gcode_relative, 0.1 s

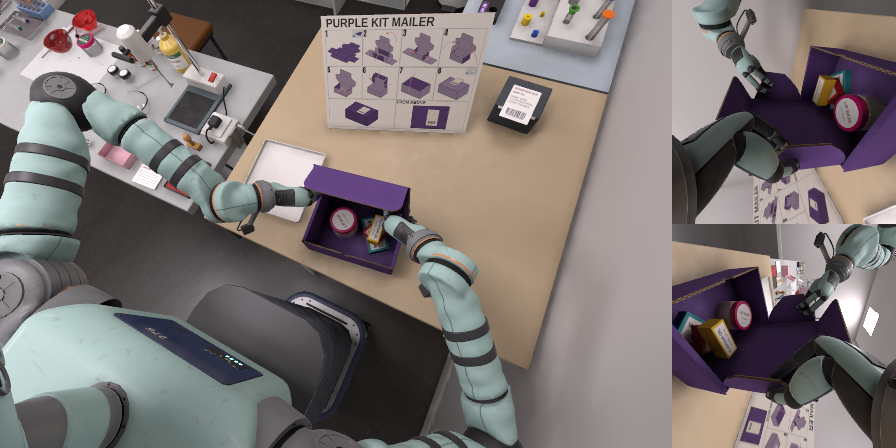R 454 -181 993, 67 6 -74, 4 99 11, 12, tips 12 22 104, 17 41 105, 3 52 105. L 433 34 994, 66 5 -75, -22 97 -13, 2, tips 13 -28 103, 18 -38 102, 4 -46 103. Base. Camera 223 -221 1623, 24 25 -94, 43 -89 -13

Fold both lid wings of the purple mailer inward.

T1 G91 G1 X0.3 Y1.4 Z-0.2 A-0.8 B-0.4 C-0.8 S0.2
T1 M100 (thumb) 0.0 1.8 -1.4
T1 M100 (index) -0.1 -1.7 -1.8
T2 G91 G1 X0.0 Y-1.3 Z-0.6 A1.3 B-0.1 C0.3 S0.0
T2 M100 (index) -0.3 1.6 -0.5
T2 M100 (middle) 0.0 1.0 -0.9
